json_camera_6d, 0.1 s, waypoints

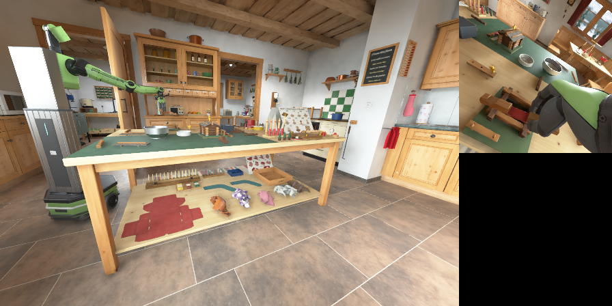R -706 -464 1660, 0 93 37, 35 34 -87, 15, tips 16 31 124, 24 61 125, 6 61 125, -10 43 55. Base. Camera 988, 2 -96 -27
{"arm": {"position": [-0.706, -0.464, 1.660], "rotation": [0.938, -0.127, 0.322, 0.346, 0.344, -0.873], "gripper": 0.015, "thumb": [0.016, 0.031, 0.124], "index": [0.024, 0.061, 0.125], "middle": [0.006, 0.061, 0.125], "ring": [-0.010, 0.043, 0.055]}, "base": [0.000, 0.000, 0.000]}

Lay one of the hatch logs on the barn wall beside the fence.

{"arm": {"position": [-0.707, -0.448, 1.664], "rotation": [0.939, -0.132, 0.317, 0.344, 0.344, -0.874], "gripper": 0.000, "thumb": [0.018, 0.049, 0.118], "index": [0.022, 0.049, 0.121], "middle": [0.006, 0.054, 0.122], "ring": [-0.010, 0.043, 0.055]}, "base": [0.000, 0.000, 0.000]}
